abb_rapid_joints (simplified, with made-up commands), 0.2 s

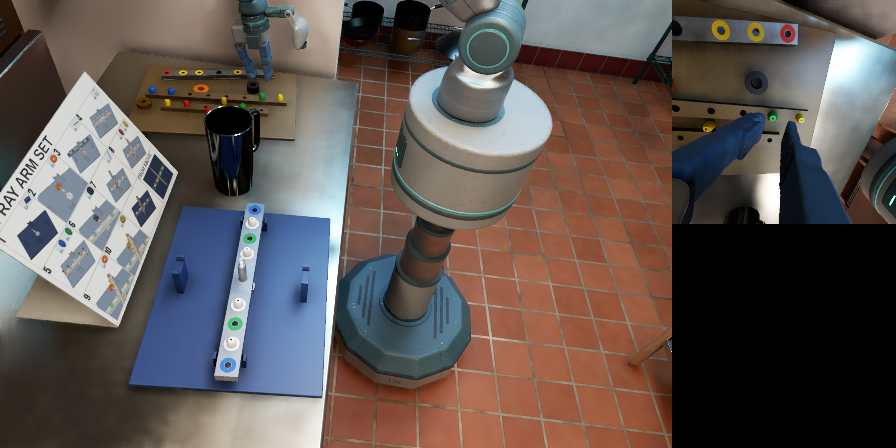R joints 13 46 97 -3 45 -101, 554 -126 993, -16 0 -99, -99 -1 16, 25. Torso joints 342. Base. Camera 266 1017 1777, 2 -65 -76, -98 -15 10
MoveAbsJ [12.6,46.3,97.5,-2.8,45.2,-101.2], v10, fine, tool0;
g_MoveTo 25.2;
Set_torso [342.1];
Set_base [0.0,0.0,0.0];

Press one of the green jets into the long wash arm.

MoveAbsJ [12.5,48.8,97.3,-3.2,42.5,-100.8], v150, fine, tool0;
